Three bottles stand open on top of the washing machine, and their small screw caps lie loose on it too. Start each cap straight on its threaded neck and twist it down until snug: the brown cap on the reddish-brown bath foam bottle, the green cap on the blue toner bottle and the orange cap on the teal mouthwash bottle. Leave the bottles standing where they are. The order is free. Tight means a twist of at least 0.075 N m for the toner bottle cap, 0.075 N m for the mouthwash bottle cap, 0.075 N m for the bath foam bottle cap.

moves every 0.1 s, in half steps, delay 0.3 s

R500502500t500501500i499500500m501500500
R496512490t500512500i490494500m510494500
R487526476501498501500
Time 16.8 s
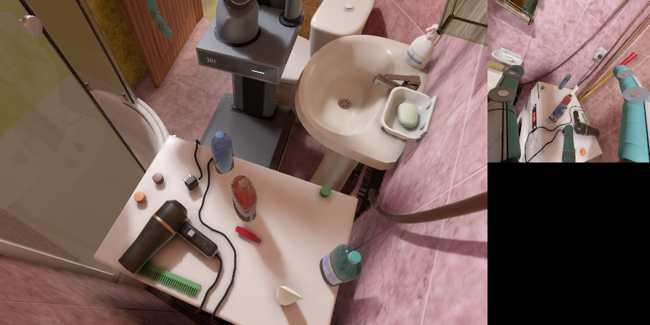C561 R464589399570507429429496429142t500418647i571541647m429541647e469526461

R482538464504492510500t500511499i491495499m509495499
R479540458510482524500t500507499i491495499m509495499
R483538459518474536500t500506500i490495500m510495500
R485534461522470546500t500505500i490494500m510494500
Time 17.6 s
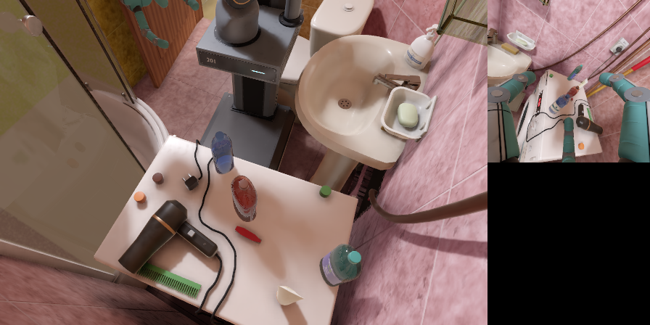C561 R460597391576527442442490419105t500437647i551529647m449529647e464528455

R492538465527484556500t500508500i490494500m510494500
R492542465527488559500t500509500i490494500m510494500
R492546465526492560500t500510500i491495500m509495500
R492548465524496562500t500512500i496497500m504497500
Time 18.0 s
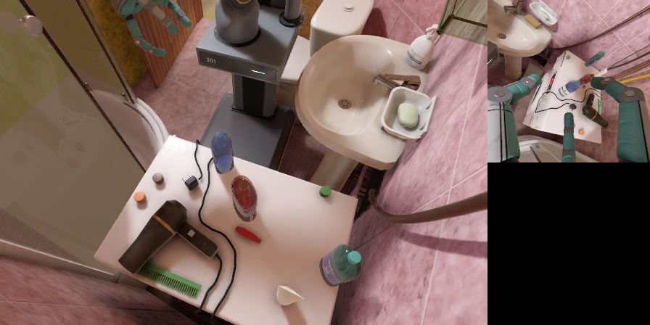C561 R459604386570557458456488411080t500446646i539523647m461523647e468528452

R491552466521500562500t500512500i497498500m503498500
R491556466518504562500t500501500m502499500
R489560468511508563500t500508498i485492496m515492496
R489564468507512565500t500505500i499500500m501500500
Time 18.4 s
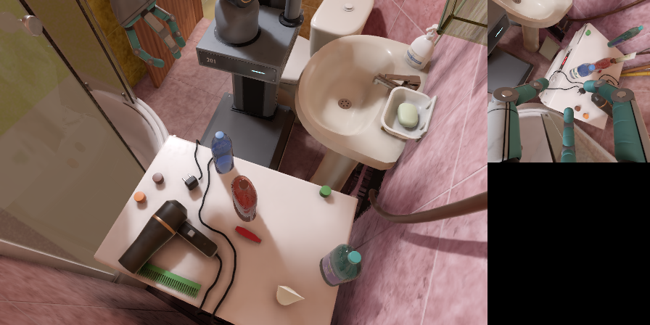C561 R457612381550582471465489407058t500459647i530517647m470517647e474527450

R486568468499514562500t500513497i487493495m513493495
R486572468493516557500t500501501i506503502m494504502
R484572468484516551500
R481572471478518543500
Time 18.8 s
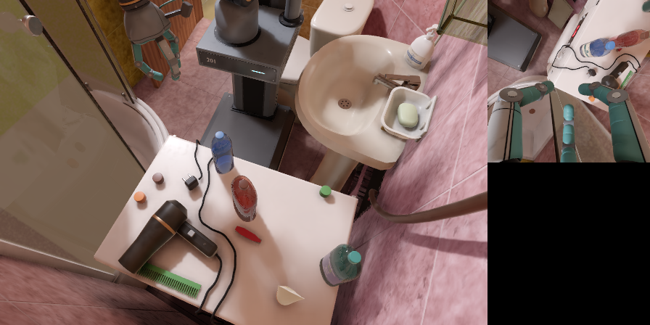C561 R454622376517596477465484407042t500467646i523514645m477514645e479526449

R480572472471518533500m496502501
R477572472468518522500i502501500
R480572472463518509500
R478574471460518498500
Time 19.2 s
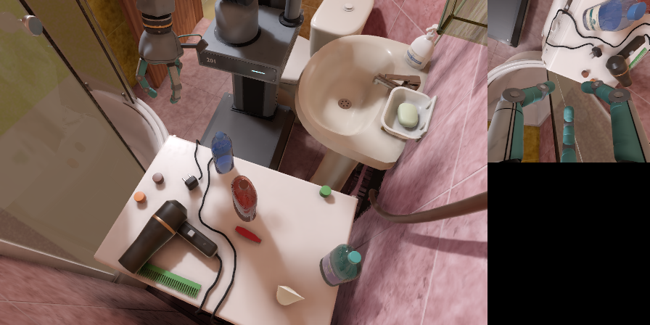C561 R450633371488595470464468413048t500467647i527516647m473516647e482526447

R474574470459518485500
R470574468457520476500
R469574465457520464500
R472572465456520456500
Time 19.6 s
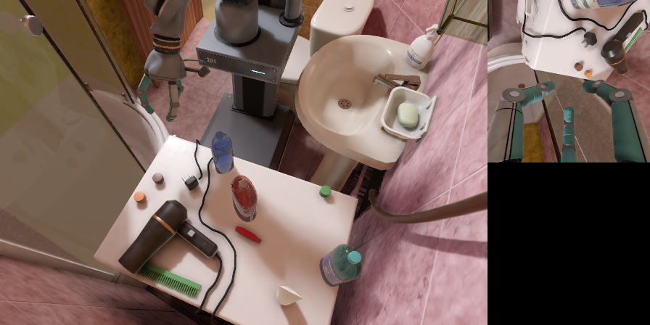C561 R447644365479586454458450424050t500467647i529516647m472517647e480528440

R471570464459518450500
R469568463462514447500
R468564461466512448500
R469560463468508453500
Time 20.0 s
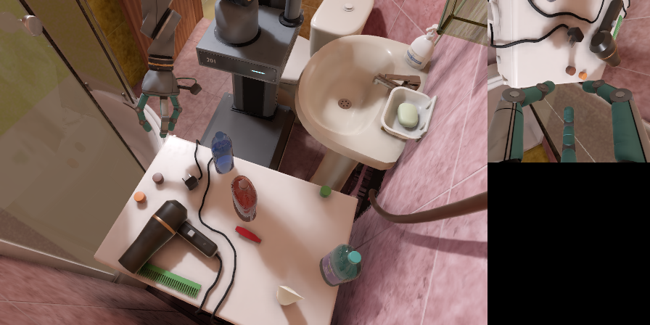C561 R442655359488577437441443443050t500467647i529516647m472516647e469535428

R472550465474506461500
R478542471478504468500
R485528478485502478500
hold
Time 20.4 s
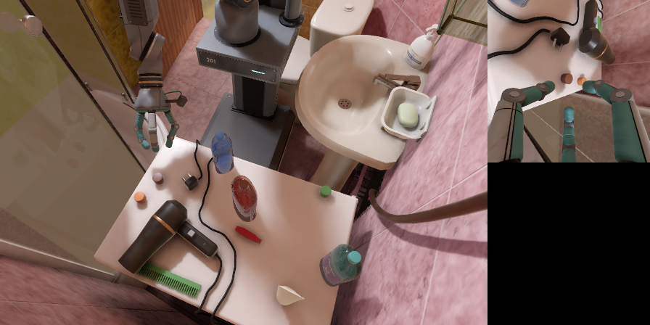C561 R438665352503565424423453457050t500467647i529516647m472517647e452547418

R497508494
hold
hold
hold
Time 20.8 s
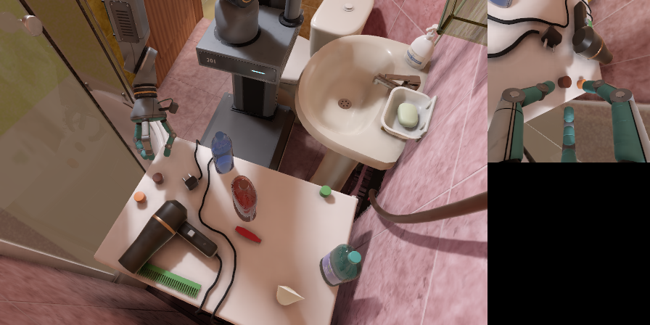C561 R436669349510558419417459461050t500467647i529516647m472517647e443557414

R501506493
R501510484
R502518472
R503524462
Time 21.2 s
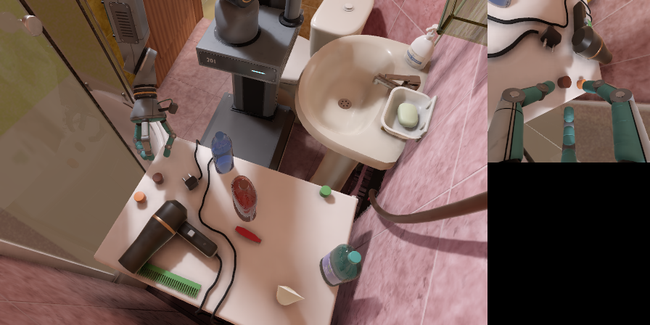C561 R436669349510557419417459461050t500467647i529516647m472517647e442557414

R503530456
R503532456
R503532459
R503530465
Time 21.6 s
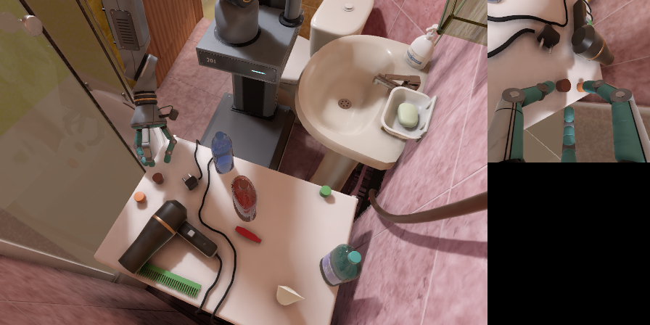C561 R436672344510557419417459461050t500467647i529516647m472517647e443559411

R502526472
R502520480
R503514489
hold
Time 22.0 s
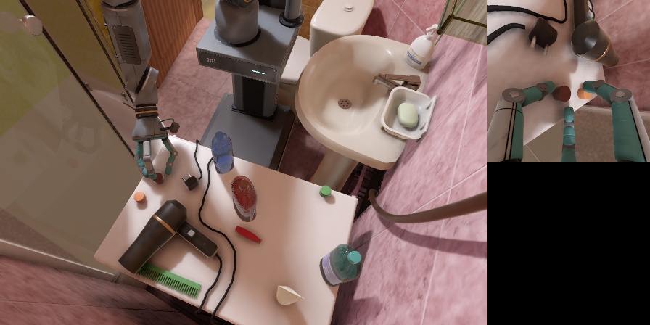C561 R436677338510558419417459461050t500467647i529516647m472517647e443564406

hold
hold
R500502500t500504501i495497500m505497500
hold
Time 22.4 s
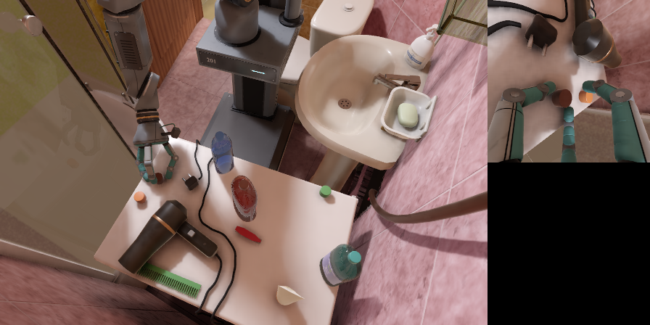C561 R437678336510557419417459461049t500468646i529516647m472517647e443567404

R500500500m505497500
Rt500505500i495497500m505497500
Rt500507498i492496497m508495497
Rt500520491i476486487m524486487
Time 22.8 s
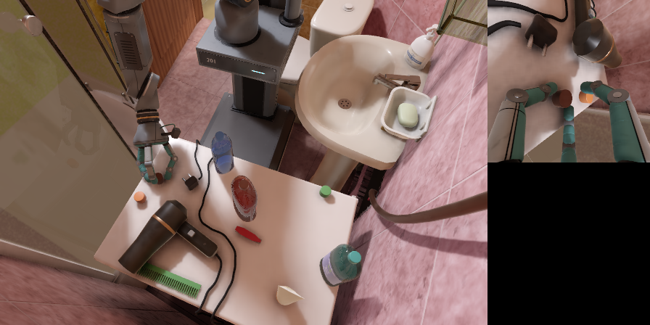C561 R437678336510558419417459461041t500472647i525514647m476514647e443567404

R500498500t500504498i496498498m504497498
R501494501t500508497i495497498m507492496
R504472501500498500500t500512495i497498499m509485494
R510446507500496500500t500512495
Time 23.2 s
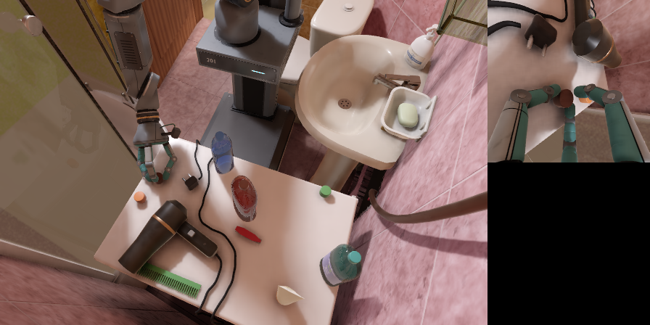C561 R437678336510558419417459461021t500478645i510506641m485514645e443567404

R522416524500488500500t500512496m509486494
R534398546500478500500t500510497i500500501m506487496
R544386567500468500500t500508498i503502502m504488497
R550386581500460500500t500506498i506504503m501489498
